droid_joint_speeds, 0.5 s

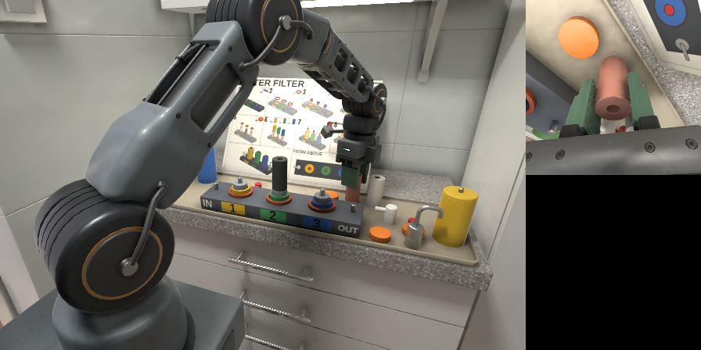R joints 25 40 79 0 61 -90, 551 -227 62, 0 1 -100, 91 -42 0, 31. Torso joints 404. Camera -133 -261 364, 85 33 -40, 36 -93 -2

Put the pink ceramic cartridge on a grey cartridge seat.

[-0.01, -0.44, 0.36, 0.00, 0.08, 0.01, 0.71, 0.000]
